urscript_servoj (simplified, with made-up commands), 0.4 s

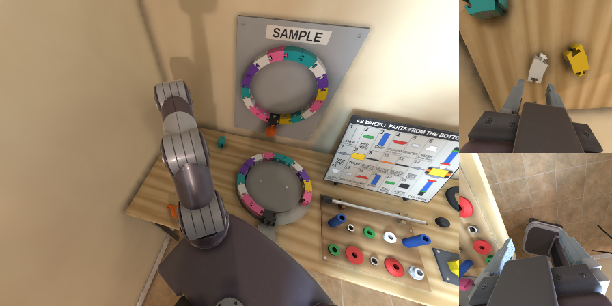R joints 55 12 22 135 1 11 8, 197 -382 836, 0 0 -100, -90 -43 0, 94. L joints 57 43 25 69 0 41 -140, 319 592 790, 1 1 -100, -99 -14 -1, 47. Torso joints 629. Base. Head 40 54. Camera -3 48 1495, 45 38 -81, 64 -77 0
right: servoj([0.9599, 0.2176, 0.3834, 2.3550, 0.0222, 0.1839, 0.1481])
right: rq_move(0)
left: servoj([1.0026, 0.7590, 0.4428, 1.2082, 0.0056, 0.7216, -2.4403])
left: rq_move(129)
set_torso([0.629])
set_base([0.000, 0.000, 0.0000])
set_head([0.6981, 0.9431])

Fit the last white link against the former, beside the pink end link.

left: servoj([0.9961, 0.8184, 0.4525, 1.1773, 0.0060, 0.6834, -2.4341])
set_head([0.6953, 0.9425])
